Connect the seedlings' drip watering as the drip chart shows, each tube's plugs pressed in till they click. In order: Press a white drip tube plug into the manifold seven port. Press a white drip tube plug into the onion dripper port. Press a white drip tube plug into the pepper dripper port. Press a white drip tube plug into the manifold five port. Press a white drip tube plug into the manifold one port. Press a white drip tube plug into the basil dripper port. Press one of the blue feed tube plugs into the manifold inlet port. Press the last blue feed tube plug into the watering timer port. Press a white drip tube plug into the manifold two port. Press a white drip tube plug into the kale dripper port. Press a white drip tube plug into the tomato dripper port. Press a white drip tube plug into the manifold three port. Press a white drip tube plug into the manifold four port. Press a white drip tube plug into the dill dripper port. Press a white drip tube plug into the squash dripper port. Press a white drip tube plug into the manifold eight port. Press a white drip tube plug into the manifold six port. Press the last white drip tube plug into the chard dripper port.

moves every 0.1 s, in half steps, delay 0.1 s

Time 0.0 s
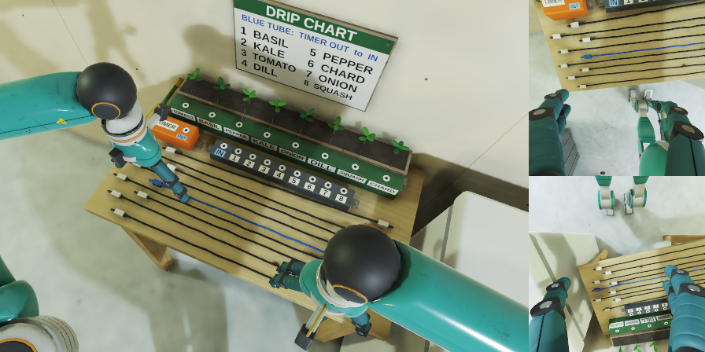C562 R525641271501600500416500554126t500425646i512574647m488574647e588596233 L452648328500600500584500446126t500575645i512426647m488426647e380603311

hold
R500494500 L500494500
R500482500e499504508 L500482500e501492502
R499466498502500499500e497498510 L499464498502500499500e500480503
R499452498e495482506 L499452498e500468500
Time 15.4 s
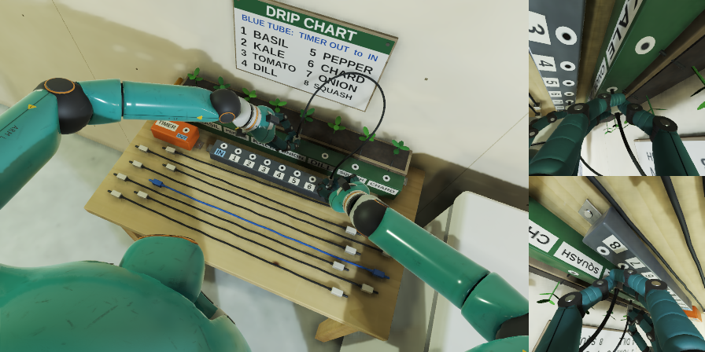C562 R550694352491571570413528460000t500492645i512498643m488515647e588619252 L525688379570570514503478597000t500510645i512503643m488487647e417621348

R500516500t500512495i500497498m500481492 L500516500t500488494i500503498m500520490
Rt500515492i500495496m500479490 Lt500484493i500505497m500522489
Rt500518490i500492495m500477489 L500510500t500481491i500507496m500524488
Rt500521488i500491494m500475487 Lt500478488i500509495m500526486
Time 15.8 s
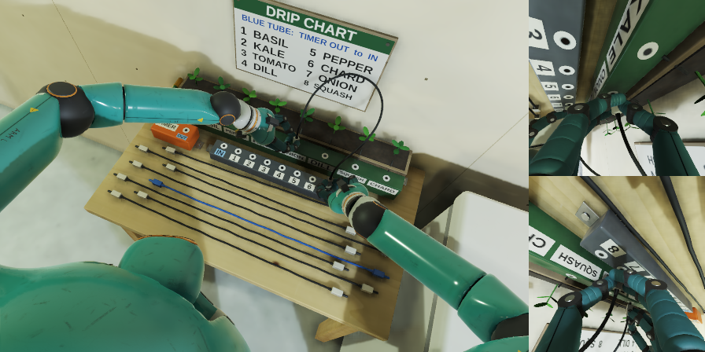C562 R550695352491571570413528460000t500492645i512498642m488514647e587620252 L525690379570570514502478597000t500510645i512504642m488488646e418622347

Rt500524486i500489494m500472486 Lt500475486i500510493m500529484
Rt500526484i500488492m500470484 Lt500473483i500512492m500531482
R500506500 Lt500473484
R500510500i500488493 L500510497
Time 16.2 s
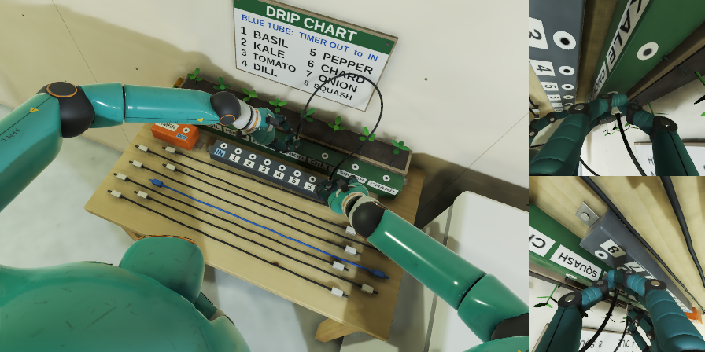C562 R550696352491571570413528460000t500493644i512496641m488514647e587620252 L525690379570570514502478597000t500509644i512506641m488488646e418622347

R501514502 L500514497
R501520502 L500520497
R500524500 L502524499
R502528499 L502528499
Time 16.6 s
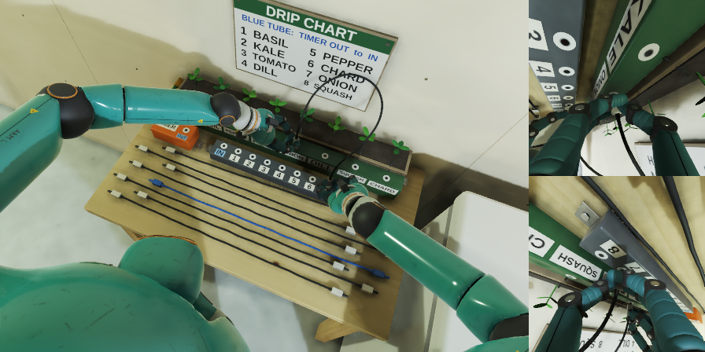C562 R550696352491571570413529460000t500493644i512496641m488514647e587621252 L525690378571569515502477597000t500509644i512506641m488488646e418623347

R501530502t500528482m500473487 L502530499
R501522502 L500522500t500471481m500527487
hold
hold
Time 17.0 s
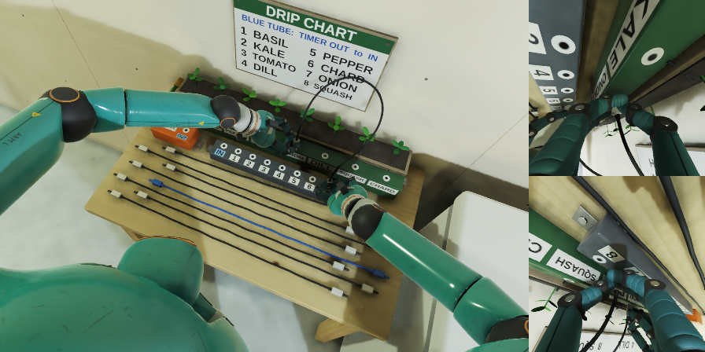C562 R550697352491570571413529460000t500493644i512495641m488514646e587622252 L525692378571569515502477597000t500509644i512506641m488488646e418624346

hold
R501514502t500519490i500493496m500481493 L499514498t500481490i500507496m500519492
R501506502t500505498i500498499m500495499 L499508498t500495498i500502499m500505499
R500502503t500499500i500501500m500501500 L500502500t500501500i500499500m500499500
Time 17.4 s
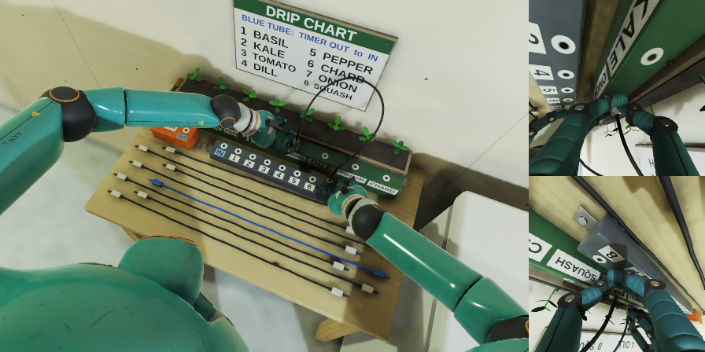C562 R550697352491570570413528460000t500493644i512496641m488515647e587622252 L525692378571569515502477597000t500509644i512506641m488487647e418624346

R500496503t500498500i500502500m500502500 L500498500t500502500i500497500m500498500
R500492503t500497500i500503500m500503500 L500492500t500503499i500496500m500497499
R501488502t500495500i500508501m500504500 L500488500t500505500i500492501m500496499
R501488494t500486501i500523504m500513499 L496486498t500514501i500480504m500487499
